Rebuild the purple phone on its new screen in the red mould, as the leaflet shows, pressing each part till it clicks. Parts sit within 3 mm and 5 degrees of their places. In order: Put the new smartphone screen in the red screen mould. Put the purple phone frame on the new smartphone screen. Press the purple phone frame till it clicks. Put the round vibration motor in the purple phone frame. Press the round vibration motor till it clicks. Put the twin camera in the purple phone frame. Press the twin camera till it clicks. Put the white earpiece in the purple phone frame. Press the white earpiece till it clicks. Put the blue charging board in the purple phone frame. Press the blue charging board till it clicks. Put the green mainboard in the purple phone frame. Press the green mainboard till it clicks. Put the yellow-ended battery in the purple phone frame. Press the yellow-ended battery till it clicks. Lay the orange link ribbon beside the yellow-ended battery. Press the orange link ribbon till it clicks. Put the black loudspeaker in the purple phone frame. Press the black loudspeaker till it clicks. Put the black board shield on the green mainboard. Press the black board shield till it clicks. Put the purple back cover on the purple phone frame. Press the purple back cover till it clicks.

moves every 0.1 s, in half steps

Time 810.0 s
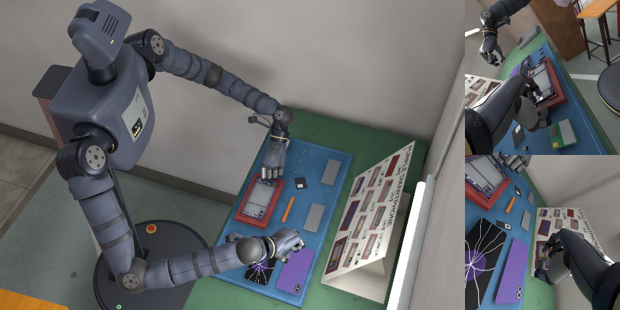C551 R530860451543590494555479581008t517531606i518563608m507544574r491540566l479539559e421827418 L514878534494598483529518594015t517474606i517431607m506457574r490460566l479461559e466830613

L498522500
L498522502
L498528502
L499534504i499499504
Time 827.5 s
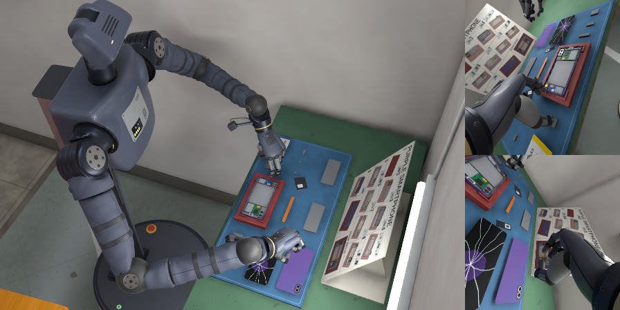C551 R530860451543590494555479581008t517531606i518563608m507544574r491540566l479539559e421827418 L515869542500600500449500586056t515488625i524417626m506418625r490460566l479461559e455830624

L519500558500464500500
L519500558500464500500
L519500558500464500500
L521500555500464500500
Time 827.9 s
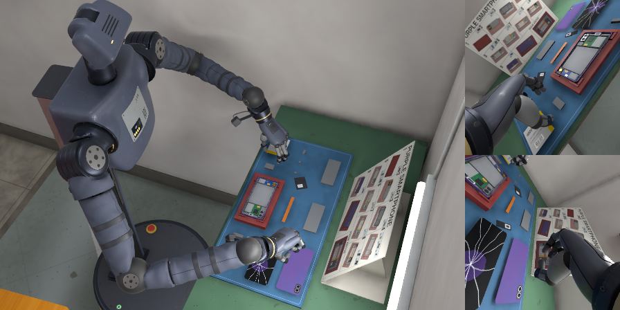C551 R530860451543590494555479581008t517531606i518563608m507544574r491540566l479539559e421827418 L519869554500600499428501569056t515488625i524417626m506418625r490460566l479461559e449829630

L521500557502464502500
L519500558502462502500e475504508
L519500558500462500500
L518502552500466500500
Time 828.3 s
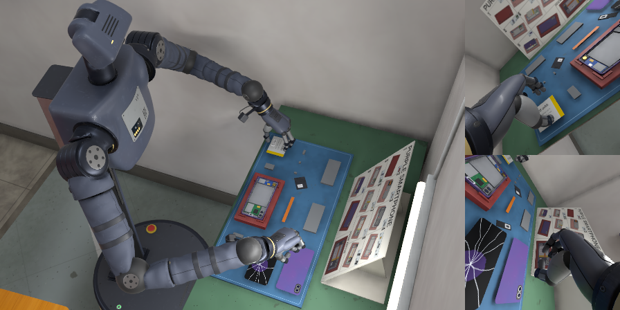C551 R530860451543590494555479581008t517531606i518563608m507544574r491540566l479539559e421827418 L524869567500600499412500547056t515488625i524417626m506418625r490460566l479461559e444829632

L514512540502474500500
L508524525502484500500
L504520512
L501506504500498500500
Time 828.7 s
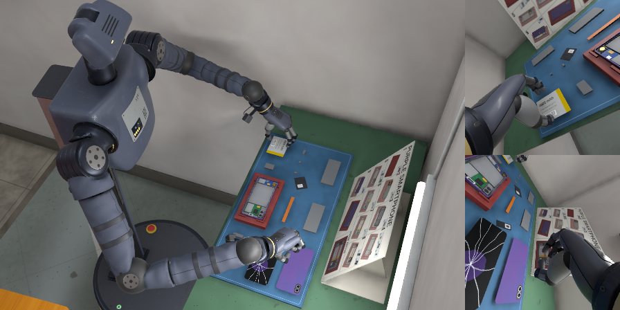C551 R530860451543590494555479581008t517531606i518563608m507544574r491540566l479539559e421827418 L525873572499600500407500537056t515488625i524417626m506418625r490460566l479461559e441830632

L500500500
hold
hold
L500512500
L498526500
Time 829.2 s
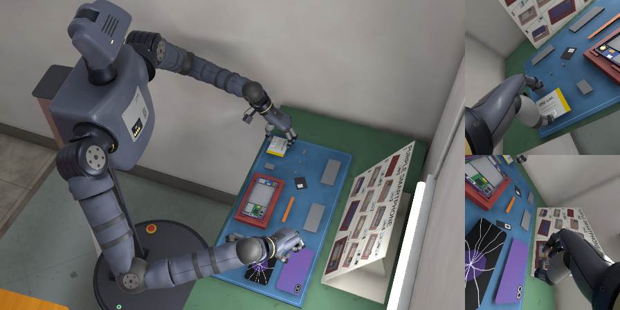C551 R530860451543590494555479581008t517531606i518563608m507544574r491540566l479539559e421827418 L525874572499600500407500537056t515488625i524417626m506418625r490460566l479461559e441830632

L498528498
L500522498
L500512500
hold
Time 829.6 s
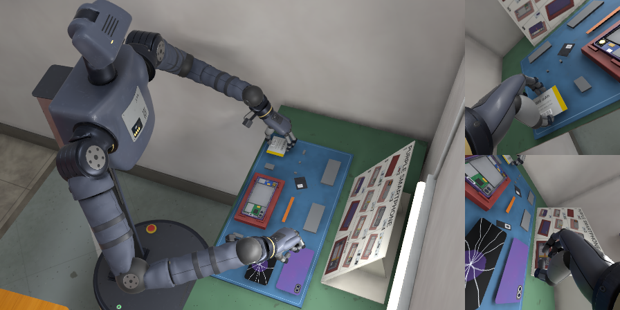C551 R530860451543590494555479581008t517531606i518563608m507544574r491540566l479539559e421827418 L525878572499600500407499537056t515488625i524417626m506418625r490460566l479461559e440832631

hold
Lt500496500i500504500m500505500
hold
Lt500496500i500504500m500505500
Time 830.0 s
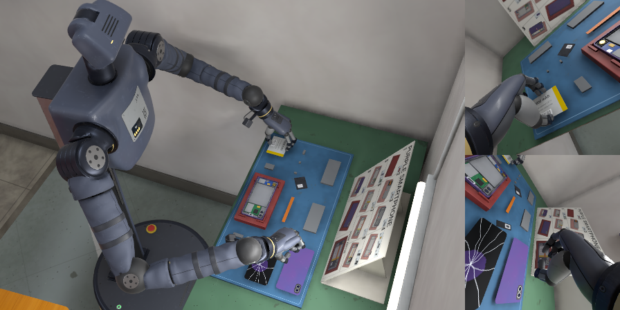C551 R530860451543590494555479581008t517531606i518563608m507544574r491540566l479539559e421827418 L525878572499600500407500537051t515486625i524420626m506421625r490460566l479461559e440832631

Lt500496500i500499500m500499500
Lt500496500
Lt500496500
Lt500496500
Li500502499m500503499
Lt500493499i500505499m500505499r500499498l500500498
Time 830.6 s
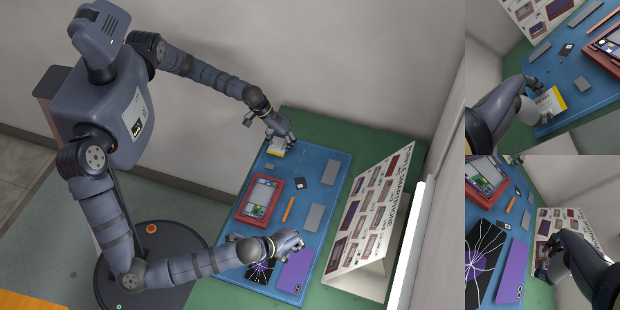C551 R529860451543590494555479581008t517531606i518563608m507544574r491540566l479539559e421827418 L525878572499600500407500537048t515483625i524420625m506420625r490460566l479461559e440832631

Lt500489498i500506499m500507499r501500497
Ll501500497
Lm500506499r500500497
Lr500500497l501499498
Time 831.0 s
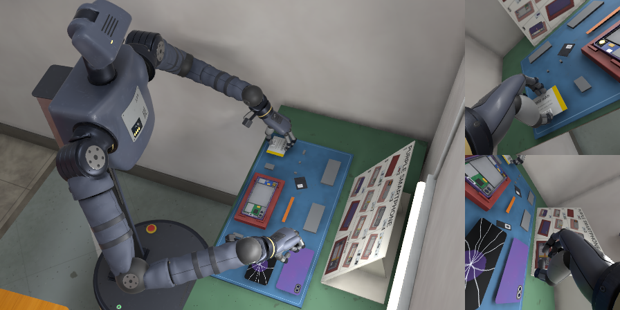C551 R529860451543590494555479581008t517531606i518563608m507544574r491540566l479539559e421827418 L525878572499600500407500537047t515483624i524423625m506420625r490460562l479461556e440832631

Lr500500497l500500498
Lr500500497l500500498
L500498500
L500490500r500499497l500499498
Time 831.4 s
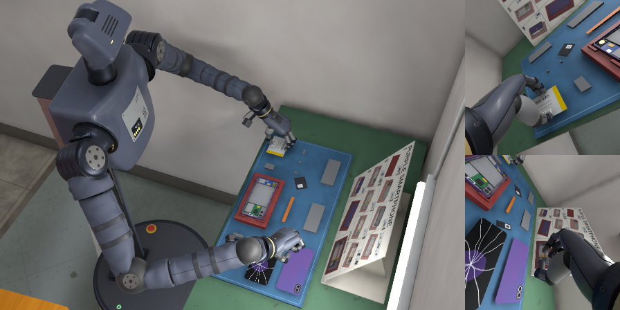C551 R530860451543590494555479581008t517531606i518563608m507544574r491540566l479539559e421827418 L525878572499600500407499537047t515483624i524423625m506420625r490460559l479460554e440832631

L500472498500500498500
L499454496
L490452477496500490500r499499499l500499498
L479464445492500477500
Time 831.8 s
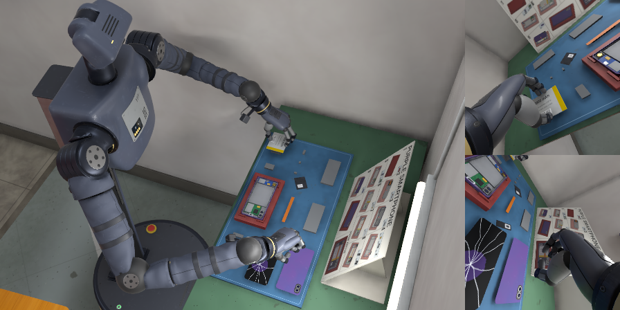C551 R530860451543590494555479581008t517531606i518563608m507544574r491540566l479539559e421827418 L524869568505600498407506537047t514483624i524422625m506420625r490459557l478459552e440831632

L469478420489500469500
L466484410489500467500r500499499
L465488404490500473500
L466494400493500483500
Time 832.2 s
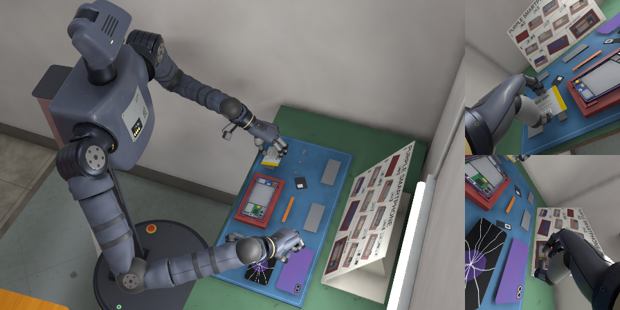C551 R529859451543590494555479581008t517531606i518563608m507544574r491540566l479539559e421827418 L518866548526596490411528535047t514483624i524423625m506420625r490458556l478459551e430841621

L468500398500500498500
L472504397504500514500
L476510400508500525500
L477512406511500531500
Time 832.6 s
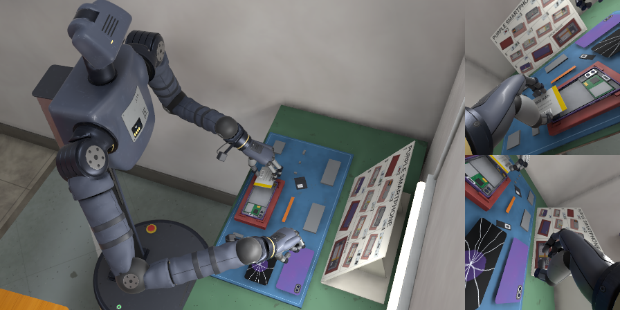C551 R530860451543590494555479581008t517531606i518563608m507544574r491540566l479539559e421827418 L511868527515599494408516536047t514483624i524423625m506420625r490458556l478459551e432849600

L480512422511502529500e552506415
L485514444510502523500e551496452
L491514467506500515500e539494478
hold
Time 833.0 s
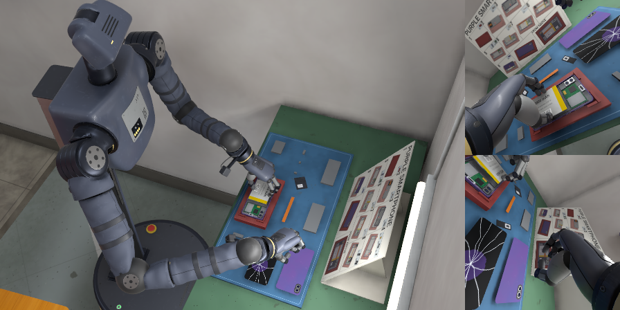C551 R530860451543590494555479581008t517531606i518563608m507544574r491540566l479539559e421827418 L508871516500600501407500537047t514483624i524422625m506420625r490458556l478459551e442849588

hold
hold
hold
hold
L500508500498498500500
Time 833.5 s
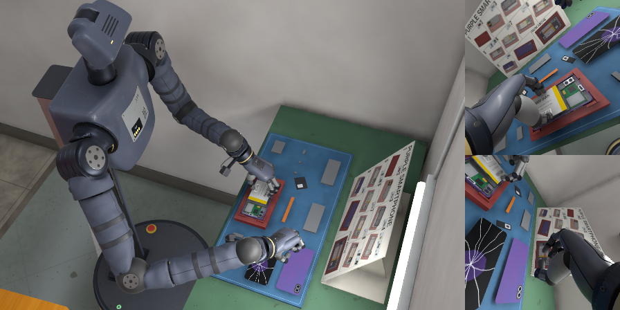C551 R530860451543590494555479581008t517531606i518563608m507544574r491540566l479539559e421827418 L508870516500600500407500537047t514483624i524422625m506420625r490458556l478459551e442849588

L500514500
L500514500
L500510500500500498500
hold
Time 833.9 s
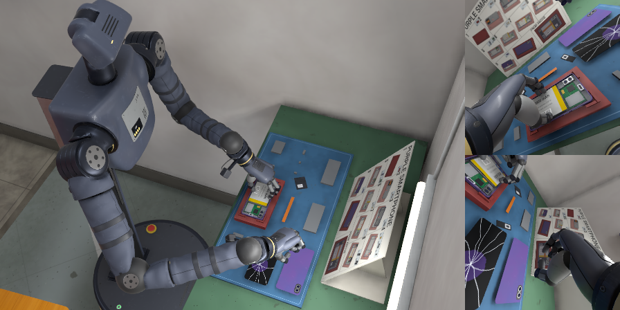C551 R530860451543590494555479581008t517531606i518563608m507544574r491540566l479539559e421827418 L508873516500600499407501536047t514483624i524423625m506420625r490458556l478459551e441849588

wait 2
Lt501490499m500506499l500500501
Lt501496499i499500500m500503499r500502502
Lt501502500i500498500m500501500r500501505l501502505
Lt500504500i500497500m500499500r500502509l501502508
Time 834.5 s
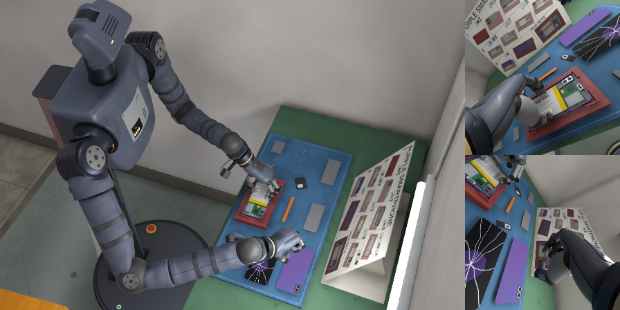C551 R530860451543590494555479581008t517531606i518563608m507544574r491540566l479539559e421827418 L508873516501600499407501536047t515483624i523422625m506420625r490459558l478459553e441850588

Lt500504500
Lm500499500
L500496500
L498488500
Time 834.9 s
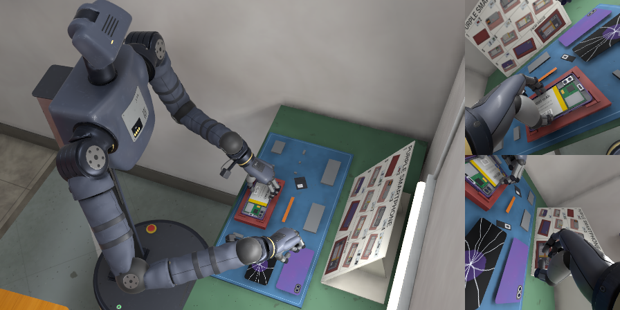C551 R530860451543590494555479581008t517531606i518563608m507544574r491540566l479539559e421827418 L508873516501600499407501536052t515486624i524420625m506419625r490460566l479461559e441849588

L498482500t500495500i500505500m500505500
L500482502e517494505
L502488502t500495500m500505500e520492509
Li500501500m500501500
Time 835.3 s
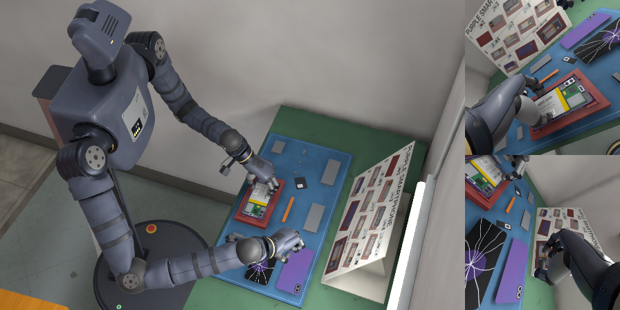C551 R530860451543590494555479581008t517531606i518563608m507544574r491540566l479539559e421827418 L508870516501600499407501536043t515482624i524424625m506424625r490460566l479461559e443849589

L500500500t500493499i500503500m500503499r500499499l500500499
Lt500499500i500501500m500501500r500500501l500501500
Lt500496500i500503500m500503500r500500499l500500499
Lt500503501i500500501m500500501r500500501l500500501
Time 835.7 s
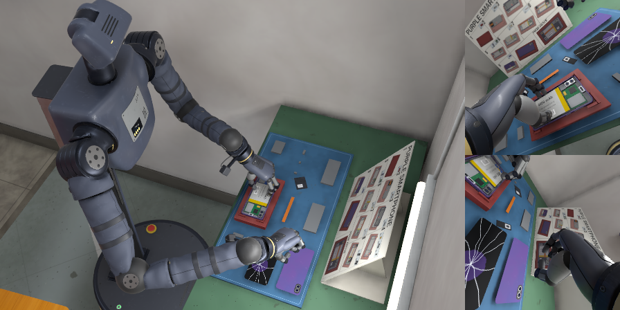C551 R530860451543590494555479581008t517531606i518563608m507544574r491540566l479539559e421827418 L508870516501600499407501536037t515478624i524427625m506427625r490460565l479461559e444849590

hold
Li500499500m500499500
Lt500501500
L498506500500500502500
L498518500502500502500
L500524500
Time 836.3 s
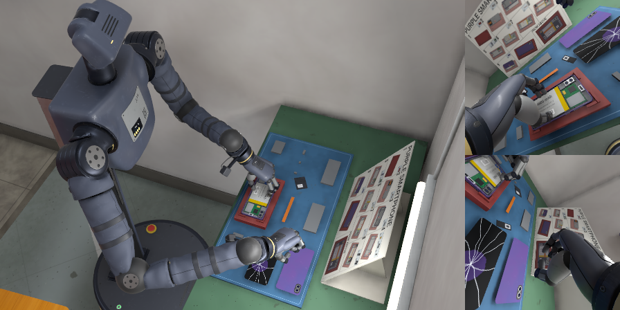C551 R530860451543590494555479581008t517531606i518563608m507544574r491540566l479539559e421827418 L508872516500600500407500536040t515481625i524426625m506426625r490460566l478461560e443849590

L500524500
L500520500
L498526500
L498532502
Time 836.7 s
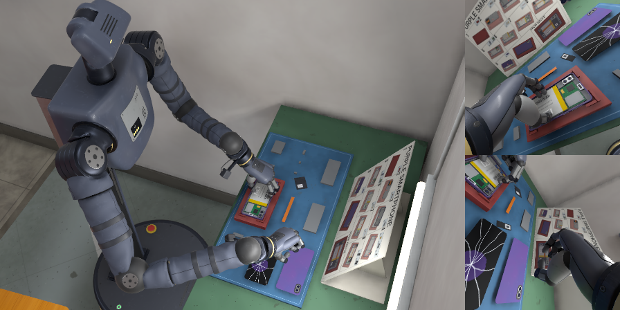C551 R529859451543590494555479581008t517531606i518563608m507544574r491540566l479539559e421827418 L508874516500600500407501536040t514481624i524426625m506426625r490460566l478461560e443849590

L500540502
L498544502t502499500
Lm500499501
L499532504t503498501i501498501
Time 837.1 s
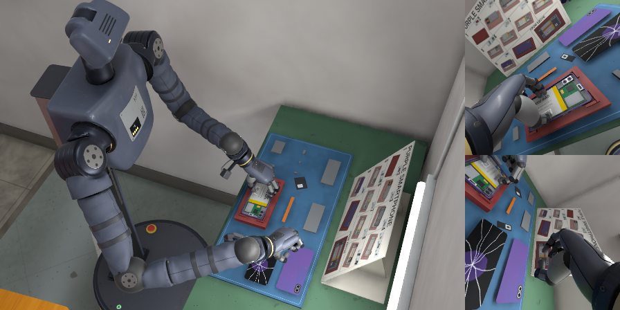C551 R529859451544590494555479581008t517531606i518563608m507544574r491540566l479539559e421827418 L508874516500600499407501536041t513482624i523427625m506427625r490460566l478461560e443849589

L499514504t502494500i500502500m500502500r500500499l500500499
L498496502t502486498i500506499m500506498r500500497l501500497
L500478502500498500500t502480496i499510498m500509497
L500470502t500504501i500498501m500497501r500500501l500500501
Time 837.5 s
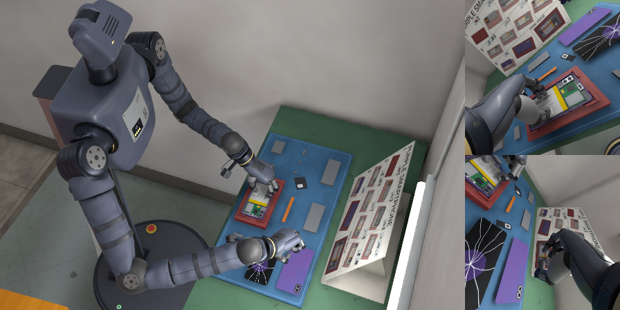C551 R530860451543590494555479581008t517531606i518563608m507544574r491540566l479539559e421827418 L508872516499600500407499536023t516470622i523432624m506432623r490460564l479461557e443849589

Li500494501l500500502
hold
hold
hold
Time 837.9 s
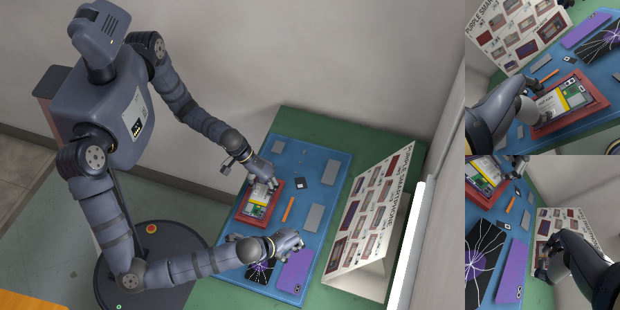C551 R530859451543590494555479581008t517531606i518563608m507544574r491540566l479539559e421827418 L508870516500600500406500535039t515480625i523426625m506426625r490460566l479461559e443849589

L500500500
hold
hold
hold
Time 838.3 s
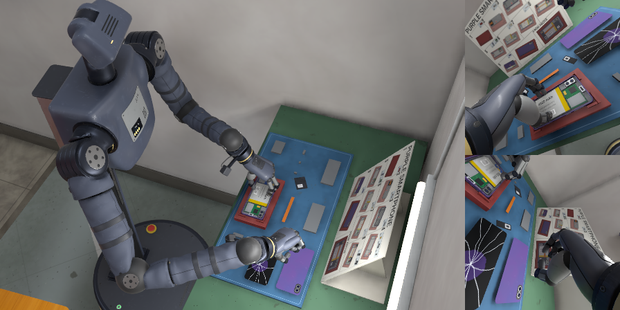C551 R530859451543590494555479581008t517531606i518563608m507544574r491540566l479539559e421827418 L508870516500600500406500535040t515480625i523426625m506426625r490460566l479461559e443849589

hold
R500504516507512503500i500499499 L507484519499500494500
R501508532511524506500t501507497i502492496m500500499r499500499l500500499 L514470540496500486500
R501510544513530508500t500501500i500498500m499500500r499500500l500500501 L523468571495498479500
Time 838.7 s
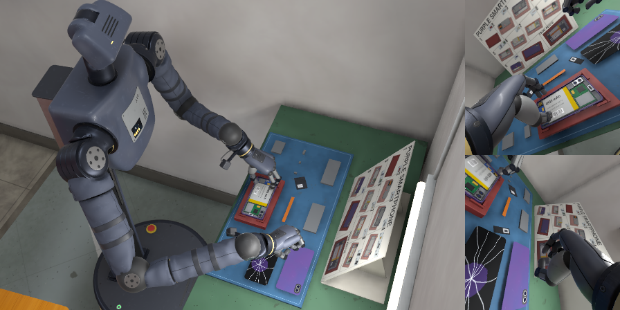C551 R530861455540592494564477573002t518534605i519559606m507544573r490540566l479539559e420829420 L510866522507600498407507535040t515480625i523426625m506426625r490460566l479461559e443848593

R502510550515532508500t501506497i501493497r500500499l500500499 L529474593494496473500e474484595
R502512550515534508500t502515492i503486492m500500497r500500497l500501498 L534476602493496471500
R501512548513534508500t500499501i500502501m500500501r500501500l500500501e500540563 L534476602493496471500
R503512546514536510500r500500501l500500501 L536478600494496475500
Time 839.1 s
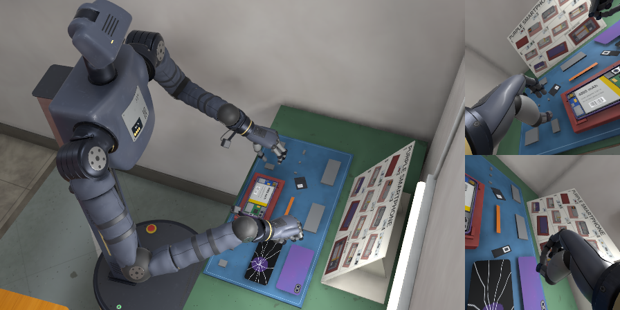C551 R530864466532595495581475552000t518539604i519555605m506544573r490540565l479539559e420836431 L518860544528596494409528531040t515480625i523426625m506426625r490460566l479461559e436843613

R501512548514536510500m500500502 L536478600497496478500
R501512548511536508500r500500501 L536476600499494482500
R503512548509536509500 L538476601502494486500
R501514548510536511500e513514557 L538478599504494489500
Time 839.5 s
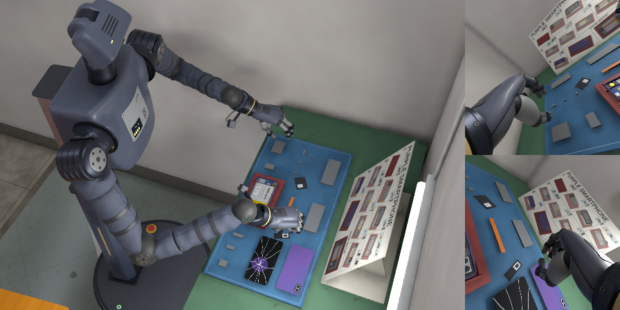C551 R530866476524597497594477526003t518534606i519560607m506544574r490540566l479539559e421843446 L527855565539592495412539528040t515480625i523426625m506426625r490460566l479461559e431834630

R501512548510536511500e520504535 L538478599507494493500
R503512546507536509500e524498527 L539476597510494496500
R503512546507536509500e529494528 L539476593510494496500
R503512548508536511500e533490527 L533480582508494497500
